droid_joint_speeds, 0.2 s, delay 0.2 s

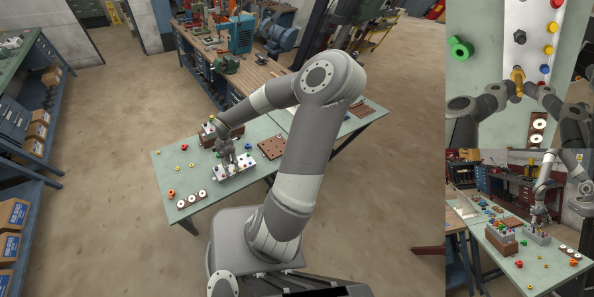R joints 30 35 51 125 -54 49 -167, 464 99 138, -4 -2 -100, -91 -40 5, 7, tips 0 -17 175, 30 96 176, 0 14 178, -30 96 176. Torso joints 866. Base. Camera 13 150 866, 59 -6 -81, -9 -100 0

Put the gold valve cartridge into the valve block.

[-0.04, 0.04, -0.04, -0.01, -0.04, -0.03, 0.05, 1.00, 0.000, 0.000, 0.000, 0.000, 0.000, 0.000, 0.000, 0.000, 0.000, 0.000, 0.000, 0.000, 0.000, 0.000, 0.000, 0.00]
